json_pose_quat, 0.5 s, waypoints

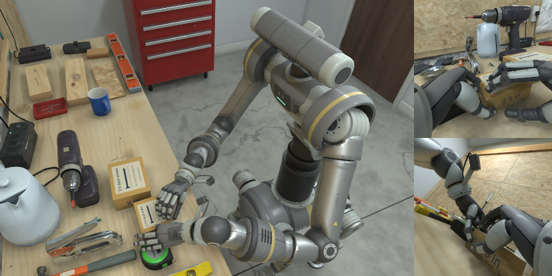R 633 134 44, 54 63 -56, 46 33 82, 42, tips 13 12 105, 18 67 106, 3 67 105, -10 67 102, -23 69 91. L 668 151 30, 10 -62 -78, -98 7 -19, 54, tips 13 -8 105, 18 -35 54, 3 -114 98, -15 -122 82, -32 -107 67. Camera 734 630 850, -28 -66 -70, -92 39 0
{"right": {"position": [0.633, 0.134, 0.044], "rotation": [0.131, 0.362, 0.805, 0.452], "gripper": 0.042, "thumb": [0.013, 0.012, 0.105], "index": [0.018, 0.067, 0.106], "middle": [0.003, 0.067, 0.105], "ring": [-0.010, 0.067, 0.102], "little": [-0.023, 0.069, 0.091]}, "left": {"position": [0.668, 0.151, 0.030], "rotation": [0.175, 0.619, -0.712, 0.283], "gripper": 0.054, "thumb": [0.013, -0.008, 0.105], "index": [0.018, -0.035, 0.054], "middle": [0.003, -0.114, 0.098], "ring": [-0.015, -0.122, 0.082], "little": [-0.032, -0.107, 0.067]}}

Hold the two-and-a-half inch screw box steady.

{"right": {"position": [0.634, 0.135, 0.044], "index": [0.018, 0.066, 0.106]}, "left": {"position": [0.670, 0.151, 0.028], "rotation": [0.183, 0.620, -0.710, 0.281], "index": [0.018, -0.035, 0.053], "middle": [0.003, -0.112, 0.099], "ring": [-0.014, -0.122, 0.082], "little": [-0.040, -0.106, 0.066]}}
